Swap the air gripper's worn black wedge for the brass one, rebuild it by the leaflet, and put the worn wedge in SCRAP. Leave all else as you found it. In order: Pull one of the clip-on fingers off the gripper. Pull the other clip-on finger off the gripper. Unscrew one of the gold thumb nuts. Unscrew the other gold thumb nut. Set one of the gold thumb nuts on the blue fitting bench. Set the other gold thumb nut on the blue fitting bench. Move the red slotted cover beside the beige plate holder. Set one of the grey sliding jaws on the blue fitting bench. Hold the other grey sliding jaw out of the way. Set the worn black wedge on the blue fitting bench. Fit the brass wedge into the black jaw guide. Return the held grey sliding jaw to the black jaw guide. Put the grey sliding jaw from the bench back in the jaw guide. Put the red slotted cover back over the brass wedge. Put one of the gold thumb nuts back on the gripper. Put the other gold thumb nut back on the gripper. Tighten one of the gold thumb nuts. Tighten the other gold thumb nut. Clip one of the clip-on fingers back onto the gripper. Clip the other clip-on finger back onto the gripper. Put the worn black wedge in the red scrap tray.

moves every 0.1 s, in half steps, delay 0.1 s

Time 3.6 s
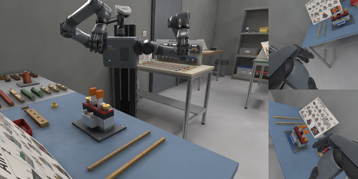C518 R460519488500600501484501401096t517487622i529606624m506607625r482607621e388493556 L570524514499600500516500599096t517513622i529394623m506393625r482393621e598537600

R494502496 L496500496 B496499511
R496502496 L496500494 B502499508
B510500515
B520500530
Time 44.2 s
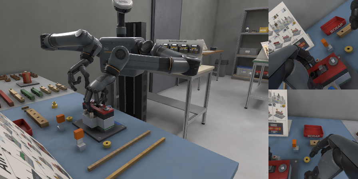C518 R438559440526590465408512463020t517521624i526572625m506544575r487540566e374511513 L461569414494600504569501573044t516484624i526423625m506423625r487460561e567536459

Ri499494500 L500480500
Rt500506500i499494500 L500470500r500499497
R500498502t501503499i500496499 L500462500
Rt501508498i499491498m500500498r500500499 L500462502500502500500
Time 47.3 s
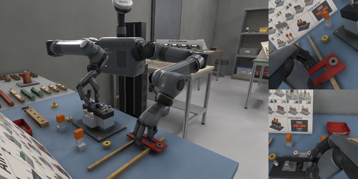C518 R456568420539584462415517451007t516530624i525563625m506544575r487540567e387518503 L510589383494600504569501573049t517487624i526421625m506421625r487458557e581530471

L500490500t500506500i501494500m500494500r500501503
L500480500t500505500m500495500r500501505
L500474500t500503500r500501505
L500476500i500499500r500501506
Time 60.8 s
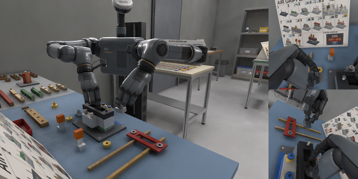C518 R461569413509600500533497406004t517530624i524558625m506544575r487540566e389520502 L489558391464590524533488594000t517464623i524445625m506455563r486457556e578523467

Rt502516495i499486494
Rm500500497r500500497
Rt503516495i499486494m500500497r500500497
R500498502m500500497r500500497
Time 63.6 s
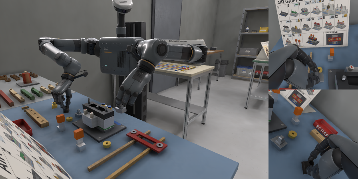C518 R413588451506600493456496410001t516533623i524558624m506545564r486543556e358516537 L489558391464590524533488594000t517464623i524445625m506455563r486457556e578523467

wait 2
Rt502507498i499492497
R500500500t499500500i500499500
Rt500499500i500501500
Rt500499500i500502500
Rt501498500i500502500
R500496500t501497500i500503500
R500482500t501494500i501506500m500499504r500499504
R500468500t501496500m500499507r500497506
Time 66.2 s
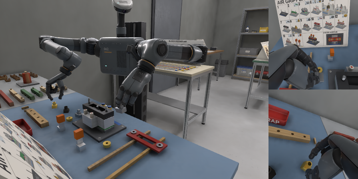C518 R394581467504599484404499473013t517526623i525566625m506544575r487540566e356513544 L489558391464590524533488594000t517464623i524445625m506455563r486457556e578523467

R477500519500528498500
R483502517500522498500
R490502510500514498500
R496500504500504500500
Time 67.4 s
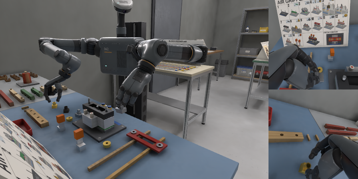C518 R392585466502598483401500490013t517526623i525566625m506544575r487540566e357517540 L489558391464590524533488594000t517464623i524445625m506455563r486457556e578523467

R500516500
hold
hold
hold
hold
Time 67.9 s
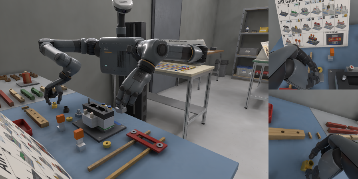C518 R392587466502598482401500490013t517526623i525566625m506544575r487540566e357518539 L489558391464590524533488594000t517464623i524445625m506455563r486457556e578523467

hold
Rt500504500i500496500
hold
Ri500496500
Rt500503500i500495500
hold
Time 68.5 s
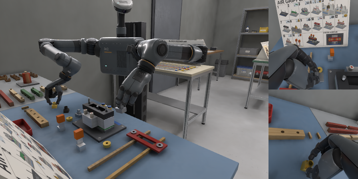C518 R392587466502598482401500490007t517530623i525562625m506544575r487540566e357518539 L489558391464590524533488594000t517464623i524445625m506455563r486457556e578523467

Rt500502500i500495500
Rt500498500i500499500
Rt500504499i499494498m500500499
Rt501511497i499489495m500500497r500500497
Rt501515496i499486494
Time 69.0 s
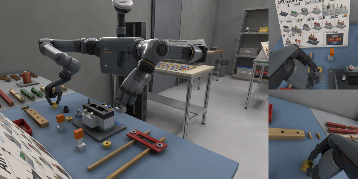C518 R392587466502598482401500490004t517530623i525558625m506544574r487540566e357518539 L489558391464590524533488594000t517464623i524445625m506455563r486457556e578523467

Rt502514496m500500497r500500497
Rt503514496m500500497r500500497
Rm500500497r500500497
Rm500500497
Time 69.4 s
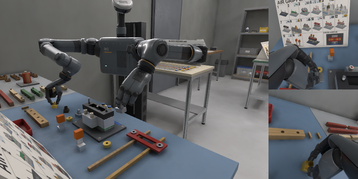C518 R392587466502598482401500490002t516532623i524557624m506544570r487540562e357518539 L489558391464590524533488594000t517464623i524445625m506455563r486457556e578523467

Rm500500497r500500497
R500492500
R504476498m500500497r500501497
R518462489498498500500
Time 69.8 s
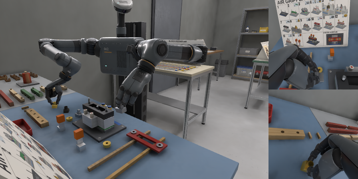C518 R392586466502598482401500490002t516532623i524557624m506544567r487540559e357517539 L489558391464590524533488594000t517464623i524445625m506455563r486457556e578523467

R535456477498492500500m500500497
R555452462498488502500m500501498r500501499
R570452451500484502500
R578452443498482502500
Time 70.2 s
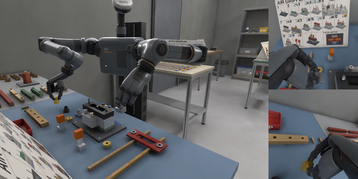C518 R401577460502598481401499483002t516532623i524557624m506544564r487542557e361514530 L489558391464590524533488594000t517464623i524445625m506455563r486457556e578523467

R582454441498480502500
R582456443498482504500
R580458445496482504500
R580458443496480502500
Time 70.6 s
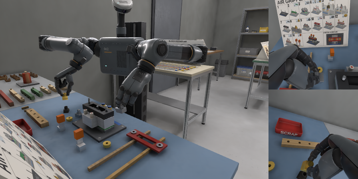C518 R419567447502598481405497470002t516532623i524557624m506545564r487542557e372511515 L489558391464590524533488594000t517464623i524445625m506455563r486457556e578523467

R582458443496480502500
R582458443496482502500
R582458443498482502500
R582466441498480502500
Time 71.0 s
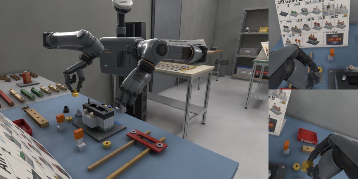C518 R437558434503598480410494457002t516532623i524557624m506545564r487542557e386507504 L489558391464590524533488594000t517464623i524445625m506455563r486457556e578523467

R586480441496480502500
R582498441496480502500t504514496r500501500
R576518443496482502500e567518471
R558530456496486500500
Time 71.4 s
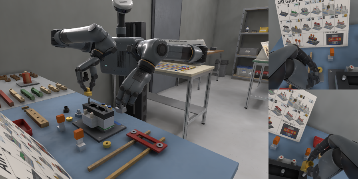C518 R455555421504598480417492444002t516532623i524557624m506545564r486542557e403507496 L489558391464590524533488594000t517464623i524445625m506455563r486457556e578523467

R535534475496490500500
R514528489
R504514498
R500502500
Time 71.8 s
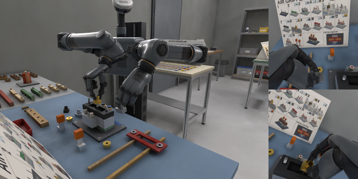C518 R462562416505598479421491440002t517532623i524557624m506545564r486543557e407510495 L489558391464590524533488594000t517464623i524445625m506455563r486457556e578523467

hold
hold
R498502500502494498500
R498506500504486498500
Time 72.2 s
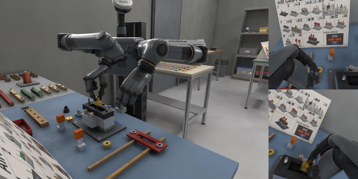C518 R462562416506598479422491438002t517532623i524557624m506545564r486543557e407510495 L489558391464590524533488594000t517464623i524445625m506455563r486457556e578523467

R496510500504484500500
R498510498502490500500
R500510500
R500508500
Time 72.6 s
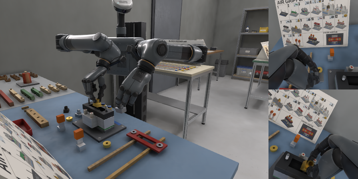C518 R462564415508598481427493432002t517532623i524557624m506545564r486543557e404511495 L489558391464590524533488594000t517464623i524445625m506455563r486457556e578523467

R498506500
hold
R500502502
hold
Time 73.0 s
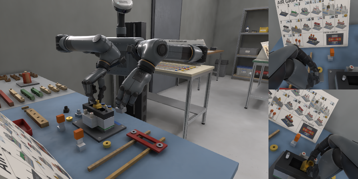C518 R461565415508598481427493432002t517532623i524557624m506545564r486543557e404512495 L489558391464590524533488594000t517464623i524445625m506455563r486457556e578523467

R502500504
R502502502
R500504500502500500500
R498506498506500496500
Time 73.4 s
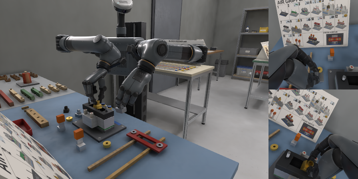C518 R462566415508598482427493432002t517532623i524557624m506545564r486543557e405512495 L489558391464590524533488594000t517464623i524445625m506455563r486457556e578523467

R496506496510500490500
R494508496510500490500
R496510498510500492500
R498510498
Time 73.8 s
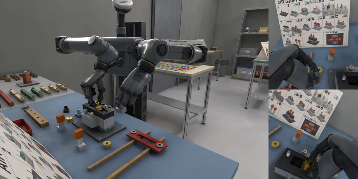C518 R461568415514598489427503432002t517532623i524557624m506545564r486543557e404514495 L489558391464590524533488594000t517464623i524445625m506455563r486457556e578523467

R500510500
Rt504515495i499489496
R500498500
hold
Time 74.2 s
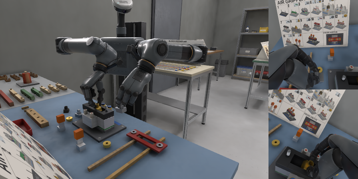C518 R461569415515598490427504432002t517533623i524558624m506545564r486543557e404515495 L489558391464590524533488594000t517464623i524445625m506455563r486457556e578523467

hold
hold
hold
R498500500
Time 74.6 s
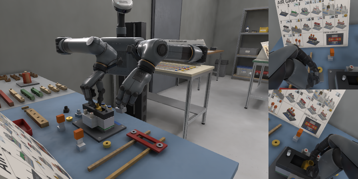C518 R461569415515598490427504432002t517533623i525558624m506545564r486543557e404515495 L489558391464590524533488594000t517464623i524445625m506455563r486457556e578523467

Rt502509498i499491497 Lt504482493i498517492
R498498500t501502499i500498499
Rt500499500i500501500
Rt500499500i500502500
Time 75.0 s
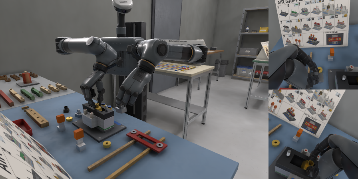C518 R461569415515598490427504432004t517531623i525559625m506545564r486543557e404515495 L489558391464590524533488594000t515463623i524445625m506455563r486457556e578523467

R500498502t500499500i500502500
Rt500498500i500502500
R500494500t500496500i500504500
R500478500
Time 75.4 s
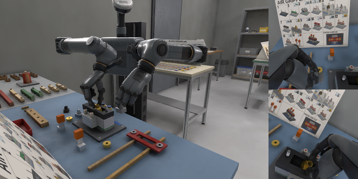C518 R461568415515598489427504432008t517529623i525562625m506545564r486543557e404515495 L489558391464590524533488594000t515463623i524445625m506455563r486457556e578523467

R498466502500500498500t500498500i500504500m500499504r500498504
R492470508i500503500m500500506r500498506
R481478517498502494500t500499500m500500506r500498507 Lt506484494
R459482534494504488500m500500506r500499505
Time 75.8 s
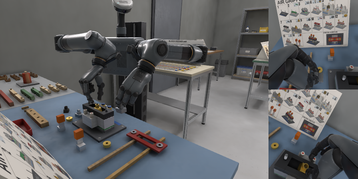C518 R459562416517598488426505433012t517527623i525566625m506544569r487541562e400512497 L489558391464590524533488594000t515463623i524445625m506455563r486457556e578523467

R440490548491504482500m500500505r500500504
R430502557489504480500m500499504
R430520557489506480500r500500502
R434544557491506480500m500500501
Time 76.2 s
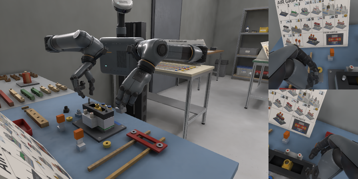C518 R446562427529593479425509435012t517526623i525566625m506544574r487541566e379515508 L489558391464590524533488594000t516463623i524445625m506455563r486457556e578523467

R436562555491504480500e419548577 Le502500500
R434568553491504482500
R438562549493504482500
R456546540493504486500
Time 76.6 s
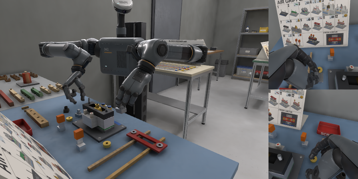C518 R432575438541587472424516437012t517526623i525566625m506544575r487540567e364524526 L489558391464590524533488594000t516463623i524445625m506455563r486457556e578523467

R473530527496502492500
R488514510
R496504502
hold
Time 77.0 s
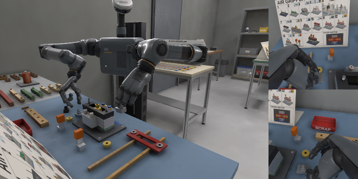C518 R429579442544584470424517437012t517526623i525566625m506544575r487540567e360525532 L489558391464590524533488594000t516463623i524445625m506455563r486457556e578523467

hold
R510504494500502500500t500502500i500497500
R519510485t500501500i500498500
R519520485t501506499i500494498m500500498r500500498
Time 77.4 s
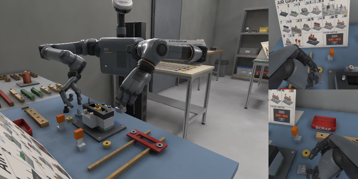C518 R431581440544585470424517438010t517527623i525564625m506544575r487540567e362526529 L489558391464590524533488594000t516463623i524445625m506455563r486457556e578523467

R514526489t500502500i500499500m500500501r500499500
R508526496t501503500i500496499m500499500r500500499 Lt507483494i499518492
R502520500t500498501i500502501m500500501r500500501
R500510500t500501500i500499500
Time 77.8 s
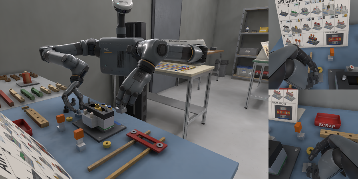C518 R433586439544585470424517438006t517530623i525561624m506543575r487540566e364529527 L489558391464590524533488594000t516463623i524445625m506455563r486457556e578523467

R500504500500502500500t500507499i499495499m500500498r500500499
Rt500501500i500500501m500500501r500500501
Rt500506499i499495499m500500499r500500499
Rt499496501i500504501m500500501r500500501
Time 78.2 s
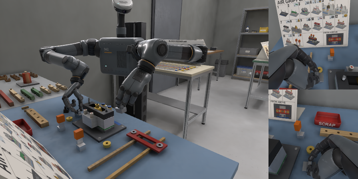C518 R433586439544585469423517438001t517534623i525559624m506544574r487540566e364530527 L489558391464590524533488594000t517464623i524445625m506455563r486457556e578523467

Rt500499501i500499501
R500498500500498500500t500496501i500498501
hold
R500498502t500499500i499494500
R500498502i500494500
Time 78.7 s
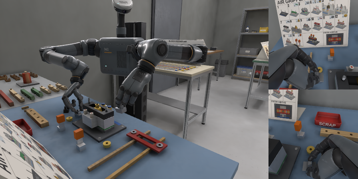C518 R433586439544585470424517438004t517530624i524558625m506544575r487540567e364529527 L489558391464590524533488594000t517464623i524445625m506455563r486457556e578523467

Ri499494500
Rt500505499i499495498
Rt501511497i499490495m500500498r500500497
Rt501514496i499489494m500500497
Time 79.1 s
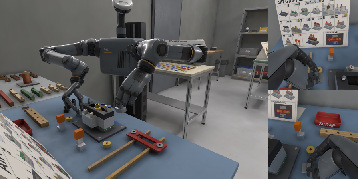C518 R433586439544585470424517438001t517531623i524553625m506544575r487540567e364529527 L489558391464590524533488594000t517464623i524445625m506455563r486457556e578523467

Rr500500497
Rt503513497i499488495m500500497r500500497
Ri499487495m500500497r500500497
Rt503513496i499487494m500500497r500500497
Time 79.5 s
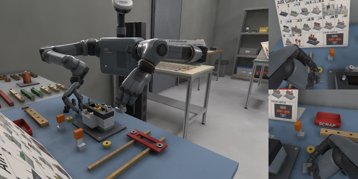C518 R433586439544585470424517438000t516533623i524553625m506544571r487540563e364529527 L489558391464590524533488594000t517464623i524445625m506455563r486457556e578523467

R500496500t503513496i499485493m500500497r500500497 L498498502
R502484500m500500497 L492494508500500502500
R504466498t504514496m500500497r500501497 L483488517498500506500
R514442491498504502500m500500497 L471480529498500508500
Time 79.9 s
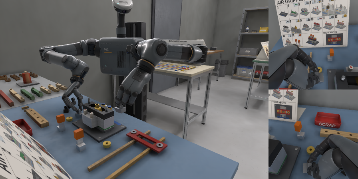C518 R433584439544585470424517438000t515533623i524552624m506544567r487540559e364528527 L488557392463590524533488594000t517464623i524445625m506455563r486457556e578523468

R525426485496508502500t505515495i499484493m500500497 L458476540498500512500
R533416479496510502500t505517495i499483492m500501498r500501499 L448480548499500516500
R533414477496510504500 L446490550497500516500
R533416479494508504500m500501499r500501499 L452496546497500514500
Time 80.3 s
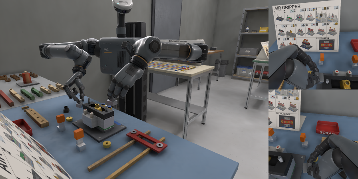C518 R438568435540585465420514442000t515534623i524553625m506544564r487542557e369521519 L478553401455586523534493594000t517464623i524445625m506455563r486457556e580522469

R533426479494508502500r500501499 L461498538498500512500
R539446472494512502500 L475502525500500508500
R547470468494514504500 L486504513500500506500
R555488462492516506500 L492512504
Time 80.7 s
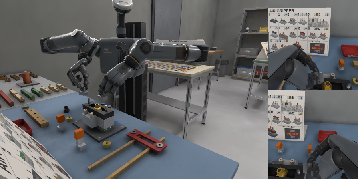C518 R446554429535584459415510448000t515534623i524553625m506545563r486543556e378515510 L470553408449583522534496594000t517464623i524445625m506455563r486457556e580523470

R555500462492516506500 L496520502
R539516472494512504500 L498522502
R521530485496508502500 L500522502
R508534496 L498524502
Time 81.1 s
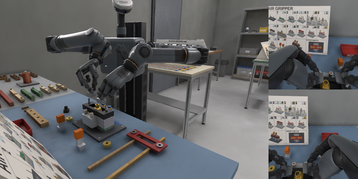C518 R455556421528583452410505456000t515534623i524553625m506545563r486543556e390515501 L470557408448582522534497594000t517464623i524445625m506455563r486457556e580526470

R502534500t506517494 L500524500
R500522500 L500516500
hold
hold
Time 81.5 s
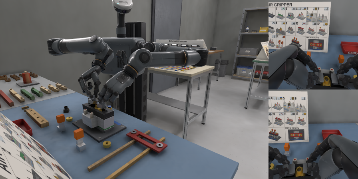C518 R456562421527583452410504457000t516534623i524553625m506545563r486543556e390517501 L469562408448582522534497594000t517464623i524445625m506455563r486457556e580527470

hold
hold
L500498500498500500500
R500504500500502498500 L502502500494504502500t505483494
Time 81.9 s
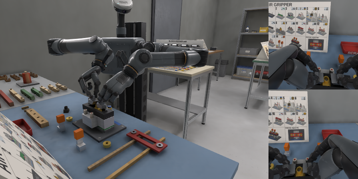C518 R456562421527583452410505457000t516534623i524553625m506545563r486543556e390517501 L469562408448582521534497594000t517464623i524445625m506455563r486457556e580527470

R500508502502506496500 L502506502492508504500
R500508502 L500508500
R500506500 L500506500498502502500
L498504500
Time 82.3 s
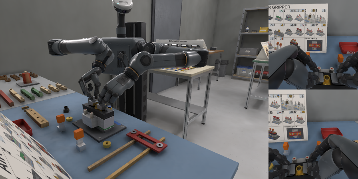C518 R456564421527583452409506460000t516534623i524553625m506545563r486543556e390518501 L469563408447582521538501593000t517464623i524445625m506455563r486457556e581528471

R500504502 L500504500
L500502502
L502502502
R502500502 L502500504
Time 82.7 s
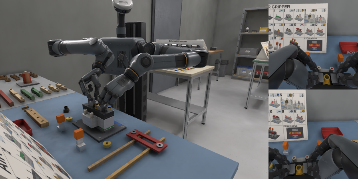C518 R456564421527583452409506460000t516534623i524553625m506545563r486543556e391518501 L469564408446582520538502593000t517464623i524445625m506455563r486457556e581528471

R502500504
R500500502500500498500 L500500502502500498500
R498502500504500496500t507517494i499484492 L500502500504500496500
R496506498508500492500 L498506496508500492500
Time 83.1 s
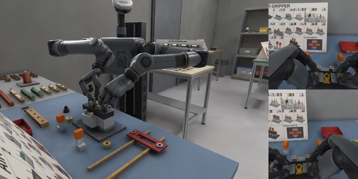C518 R456565421529583452409508460000t516534623i524553625m506545563r486543556e390519501 L470564409448582522538500593000t516464623i524445625m506455563r486457556e581528471

R496506496510500490500 L496506494512500490500
R496508494512500488500 L496506496512500490500
R494508494512500490500 L496508496512502490500
R496508498508500492500 L496508498508502492500
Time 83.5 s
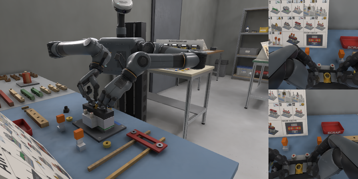C518 R456567420535584459410519461000t517534623i524554625m506545563r486543556e389521501 L469566408454584529538489592000t517464623i524445625m506455563r486457556e577530467

R498510500504500496500 L498508500
R498508500 L500506500
hold
hold
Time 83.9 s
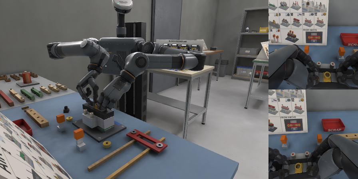C518 R455568420537584461410521461000t517534623i524553625m506545563r486543556e389522502 L469568408456584530538487592000t517464623i524445625m506455563r486457556e576531466

hold
Lt504488496i499513495
L500500500t501497499i500504499
Lt500501500i500499500
Lt500502500i500499500
Lt500502500i500498499
L500498500t500502500
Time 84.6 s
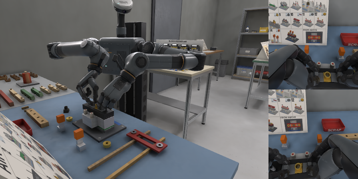C518 R455568420537584461410521461000t517534623i524553625m506545563r486543556e389522502 L469568408456584530538487592000t516466623i524442625m506455563r486457556e576531466

L500490500t500505500i500494499m500501502r500501502
L500482500m500501506r500502506
L500478500i500496500m500502507r500503506
L498480500m500501507r500502507
